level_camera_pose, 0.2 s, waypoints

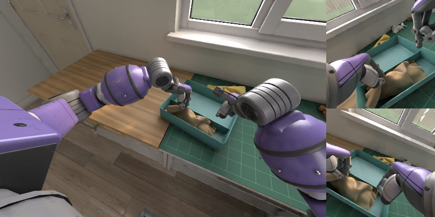R 205 365 274, -19 98 9, 56 3 83, 0, tips 23 46 81, 17 50 125, 6 43 78, -10 40 67. L 91 415 360, 12 98 -19, -67 -6 -74, 0, tips 16 -41 124, 22 -53 125, 3 -49 125, -13 -47 122. Base. Head 28 50. Camera 508, 0 77 64, 100 0 0
R551591319481598509556503583000t500500500i500500500m500500500r500500500 L523604340512598481433494426000t500500500i500500500m500500500r500500500 B500500500 E500500

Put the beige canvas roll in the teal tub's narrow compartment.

R551591319481598510556503583000t499498500i500498500m500500497r500500499 Lt501484494i498509497m501504498 E499500
